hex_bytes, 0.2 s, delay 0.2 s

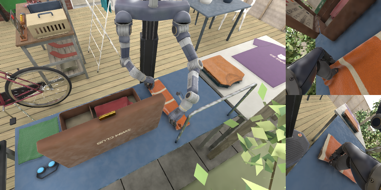R 75 977 849, 9 99 -11, 89 -4 45, 0, tips 15 39 125, 22 53 126, 4 52 126, -13 46 122, -28 49 109. L 233 978 521, 4 99 -14, 89 3 45, 1, tips 15 -29 123, 21 -45 124, 4 -45 124, -13 -47 122, -28 -49 109. Base. Camera 1806, 2 79 61, 100 -2 0

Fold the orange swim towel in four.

7F780D808800800800FFF800800800800800800800800800800800800800800800800800800800800800FFF800800800800800800800800800800800800800800800800800800
